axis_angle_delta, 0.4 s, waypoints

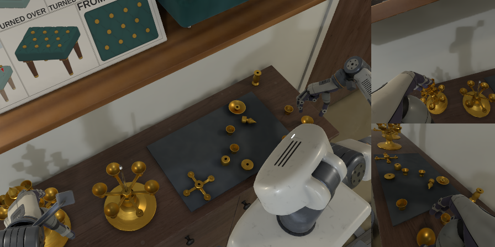R 320 -588 93, -20 36 -91, 87 50 0, 60, tips 15 9 124, 24 84 125, 7 84 125, -10 40 66, -22 39 60. L 400 361 521, 0 -34 -94, -100 0 0, 96, tips 15 12 123, 21 -106 124, 4 -106 125, -13 -107 122, -28 -104 102. Base. Camera -28 391 1351, 41 -39 -83, -68 -73 1

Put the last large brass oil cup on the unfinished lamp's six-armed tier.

right position: -0.1 0.0 -6.0; rotation: 0.01 0.07 1.00 0.5; gripper: 6.0; thumb: 0.0 0.0 0.0; index: 0.0 0.0 0.0; middle: 0.0 0.0 0.0; ring: 0.0 0.0 0.0; little: 0.0 0.0 0.0
left position: 0.0 0.0 0.0
base: 0.0 0.0 0.0
